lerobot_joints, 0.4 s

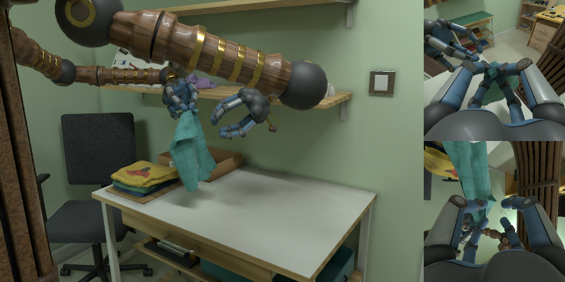R joints 53 69 -91 85 129 -95 -141, 584 -174 331, -55 66 -51, -77 -18 61, 49, tips 0 -34 179, 34 0 179, 0 34 179, -35 0 179. L joints 40 69 -94 91 -41 70 -136, 573 -47 371, -50 -80 -34, -76 22 61, 9, tips 0 18 175, 12 2 172, -1 -11 172, -10 0 172. Torso joints 452. Base. Camera -358 -874 617, 76 59 -28, 61 -79 -4
{"right_j1.pos": 52.7, "right_j2.pos": 69.4, "right_j3.pos": -90.9, "right_j4.pos": 84.7, "right_j5.pos": 128.5, "right_j6.pos": -94.8, "right_j7.pos": -141.2, "right_grip.pos": 25, "right_thumb_x.pos": 0.0, "right_thumb_y.pos": -34.0, "right_thumb_z.pos": 178.9, "right_index_x.pos": 34.0, "right_index_y.pos": 0.1, "right_index_z.pos": 179.1, "right_middle_x.pos": 0.0, "right_middle_y.pos": 34.3, "right_middle_z.pos": 179.0, "right_ring_x.pos": -34.7, "right_ring_y.pos": -0.1, "right_ring_z.pos": 179.2, "left_j1.pos": 40.3, "left_j2.pos": 68.8, "left_j3.pos": -93.5, "left_j4.pos": 90.9, "left_j5.pos": -41.2, "left_j6.pos": 70.5, "left_j7.pos": -136.1, "left_grip.pos": 5, "left_thumb_x.pos": 0.0, "left_thumb_y.pos": 17.6, "left_thumb_z.pos": 174.5, "left_index_x.pos": 11.8, "left_index_y.pos": 2.3, "left_index_z.pos": 172.4, "left_middle_x.pos": -1.3, "left_middle_y.pos": -11.1, "left_middle_z.pos": 172.0, "left_ring_x.pos": -9.6, "left_ring_y.pos": 0.5, "left_ring_z.pos": 171.7, "t1.pos": 452.0, "forward.pos": 0.0, "left.pos": 0.0, "turn_left.pos": 0.0}

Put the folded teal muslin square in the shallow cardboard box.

{"right_j1.pos": 48.0, "right_j2.pos": 70.3, "right_j3.pos": -91.7, "right_j4.pos": 82.7, "right_j5.pos": 128.2, "right_j6.pos": -94.4, "right_j7.pos": -143.1, "right_grip.pos": 25, "right_thumb_x.pos": 0.0, "right_thumb_y.pos": -34.1, "right_thumb_z.pos": 178.9, "right_index_x.pos": 33.3, "right_index_y.pos": 0.1, "right_index_z.pos": 179.0, "right_middle_x.pos": 0.0, "right_middle_y.pos": 34.2, "right_middle_z.pos": 179.0, "right_ring_x.pos": -33.8, "right_ring_y.pos": -0.1, "right_ring_z.pos": 179.2, "left_j1.pos": 40.3, "left_j2.pos": 68.8, "left_j3.pos": -93.5, "left_j4.pos": 91.0, "left_j5.pos": -41.2, "left_j6.pos": 70.4, "left_j7.pos": -136.1, "left_grip.pos": 0, "left_thumb_x.pos": 0.0, "left_thumb_y.pos": 2.7, "left_thumb_z.pos": 165.4, "left_index_x.pos": -8.6, "left_index_y.pos": 0.0, "left_index_z.pos": 158.8, "left_middle_x.pos": 0.4, "left_middle_y.pos": 7.7, "left_middle_z.pos": 159.2, "left_ring_x.pos": 8.1, "left_ring_y.pos": -0.1, "left_ring_z.pos": 159.0, "t1.pos": 451.7, "forward.pos": 0.0, "left.pos": 0.0, "turn_left.pos": 0.0}
